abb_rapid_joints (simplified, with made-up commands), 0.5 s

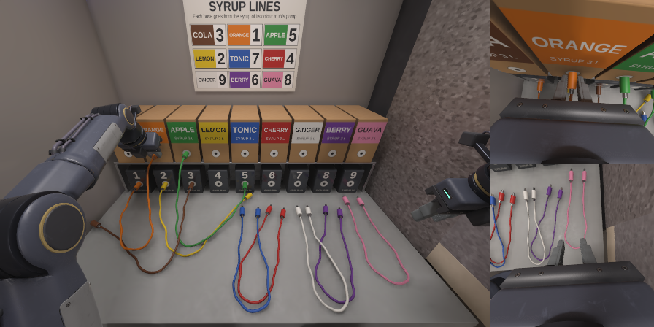R joints -22 -20 -20 87 -26 86 -6, 341 -387 218, 42 0 -91, 0 -100 0, 30. L joints -17 27 -30 54 1 60 -13, 650 325 198, 63 0 -77, 0 -100 0, 19. Torso joints 337. Base. Head 0 31. Camera 62 0 514, 86 0 -52, 0 -100 0
T_ROB_R: MoveAbsJ [-22.2,-19.6,-19.8,86.9,-25.7,85.6,-6.4], v10, fine, tool0;
T_ROB_R: g_MoveTo 30.4;
T_ROB_L: MoveAbsJ [-16.7,26.7,-29.9,54.4,1.4,59.9,-12.9], v10, fine, tool0;
T_ROB_L: g_MoveTo 18.6;
Set_torso [336.7];
Set_base [0.0,0.0,0.0];
Set_head [0.0,31.0];

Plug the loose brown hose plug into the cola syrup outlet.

T_ROB_R: MoveAbsJ [-22.1,-19.6,-19.7,86.9,-25.7,85.6,-6.4], v10, fine, tool0;
T_ROB_L: MoveAbsJ [-17.9,25.1,-30.4,55.5,0.4,59.4,-12.1], v20, fine, tool0;
T_ROB_L: g_MoveTo 29.6;
Set_base [0.2,0.0,0.0];
Set_head [0.0,31.2];
